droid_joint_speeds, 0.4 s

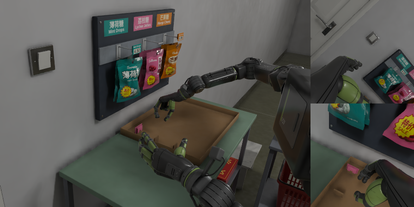R joints 60 74 -75 106 45 -42 75, 526 -351 112, 19 28 -94, 94 -33 9, 28, tips 15 26 124, 24 69 126, 7 68 125, -10 40 66, -21 39 59. L joints 2 26 1 126 71 -36 55, 458 128 290, 23 -97 2, -97 -23 -10, 96, tips 15 12 123, 21 -106 124, 4 -106 125, -13 -107 122, -28 -104 102. Torso joints 434. Base. Camera 395 786 699, 13 -90 -41, -98 -17 6

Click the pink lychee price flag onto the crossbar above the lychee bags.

[0.08, -0.33, -0.23, -0.80, 0.44, 0.61, -0.27, 0.71, 0.000, 0.000, 0.000, 0.000, 0.000, 0.000, 0.000, 0.000, 0.000, 0.000, 0.000, 0.000, 0.000, 0.000, 0.000, 0.00, 0.00, 0.00, 0.00, 0.01, 0.00, -0.01, 0.00, 0.000, 0.000, 0.000, 0.000, 0.000, 0.000, 0.000, 0.000, 0.000, 0.000, 0.000, 0.000, 0.000, 0.000, 0.000, 0.002, 0.000, 0.000, 0.000]
